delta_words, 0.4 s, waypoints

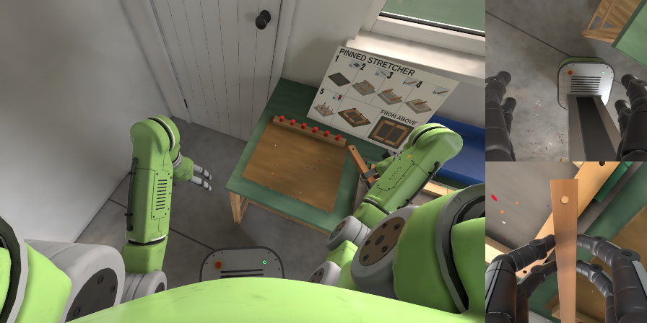R 452 656 275, -1 100 1, -97 -1 -24, 19, tips 19 -17 146, 18 17 146, -18 18 146, -18 -17 145. L -180 597 247, 0 100 0, 100 0 5, 126, tips 18 74 147, 18 -74 147, -18 -74 147, -18 74 147. Base. Camera 743, 0 88 48, 100 0 0

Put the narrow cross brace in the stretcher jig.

R right 85 near 70 cw 25 close 15t500521490i500468483m500468483r500531484 L right 0 tipaway 0 B500500500
